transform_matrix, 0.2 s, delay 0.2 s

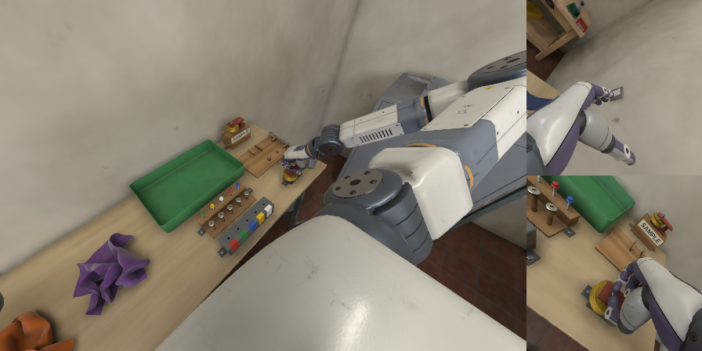R 336 -474 55, 0 -1 -100, 99 17 0, 2, tips 17 34 105, 18 58 108, 6 45 63, -10 43 56, -22 41 51. L 469 480 591, 98 19 9, 16 -94 29, 96, tips 15 12 123, 21 -106 124, 4 -106 125, -13 -107 122, -28 -104 102. Base. Head -47 51. Camera 103 -56 593, 43 -47 -77, -73 -68 0
right matrix: -0.166 0.986 -0.001 0.336 0.986 0.166 -0.005 -0.474 -0.005 -0.001 -1.000 0.055; gripper: 0.002; thumb: 0.017 0.034 0.105; index: 0.018 0.058 0.108; middle: 0.006 0.045 0.063; ring: -0.010 0.043 0.056; little: -0.022 0.041 0.051
left matrix: -0.141 0.158 0.977 0.469 0.271 -0.943 0.192 0.480 0.952 0.292 0.090 0.591; gripper: 0.096; thumb: 0.015 0.012 0.123; index: 0.021 -0.106 0.124; middle: 0.004 -0.106 0.125; ring: -0.013 -0.107 0.122; little: -0.028 -0.104 0.102
base: 0.000 0.000 0.000
head: -0.824 0.884

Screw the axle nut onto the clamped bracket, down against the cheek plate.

right matrix: 0.224 0.975 -0.003 0.334 0.975 -0.224 -0.001 -0.473 -0.002 -0.003 -1.000 0.054; gripper: 0.000; thumb: 0.017 0.037 0.104; index: 0.019 0.051 0.104; ring: -0.010 0.042 0.056; little: -0.021 0.041 0.051
left matrix: -0.142 0.158 0.977 0.468 0.271 -0.943 0.192 0.480 0.952 0.292 0.091 0.592
